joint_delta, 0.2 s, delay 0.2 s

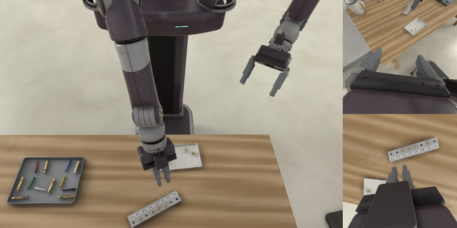R joints -21 63 20 71 28 0 -28, 573 12 60, 41 16 -90, 37 -93 1, 17. L joints 65 30 40 115 85 49 -19, 309 320 176, 62 -44 -65, -68 -72 -17, 94. Torso joints 810. Camera 819 28 720, -59 2 -81, 1 100 1

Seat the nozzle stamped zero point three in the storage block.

R457310861346490485539500 L499500500499501500501500
